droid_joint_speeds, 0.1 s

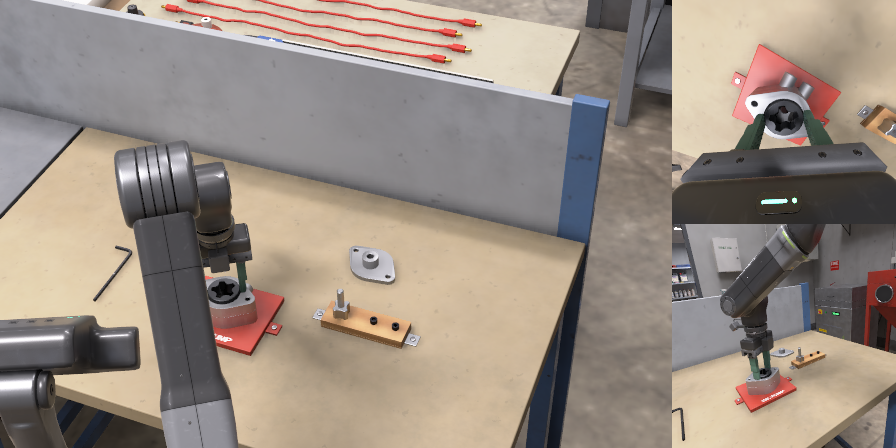R joints -34 45 79 0 56 1, 543 249 75, 0 0 -100, 54 -84 -1, 56. Torso joints 481. Base. Camera -619 -512 1443, 67 31 -67, 38 -92 -5

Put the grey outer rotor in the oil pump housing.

[-0.02, 0.02, 0.00, -0.04, 0.01, 0.04, 0.59, 0.000, 0.000, 0.000, 0.00]
